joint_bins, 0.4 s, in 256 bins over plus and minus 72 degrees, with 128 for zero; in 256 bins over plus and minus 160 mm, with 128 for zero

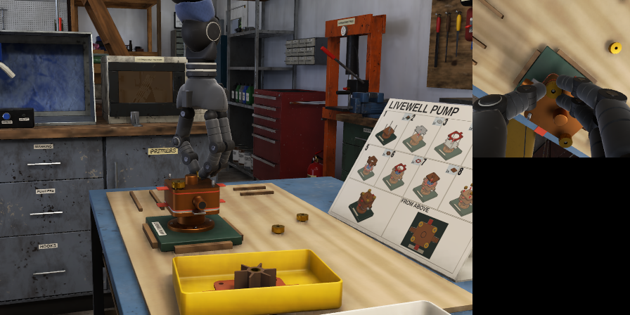R joints 127 9 -126 119 -48 19 -99, 606 59 135, 0 0 -100, 41 -91 0, 13, tips 0 -19 176, 15 16 177, -15 18 178. Torso joints 656. Base. Camera 152 -927 331, 47 87 -16, 88 -47 1

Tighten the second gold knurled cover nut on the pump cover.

123 131 134 127 120 127 202 2 128 128 128 128 127 127 128 128 128 127 128 128 128
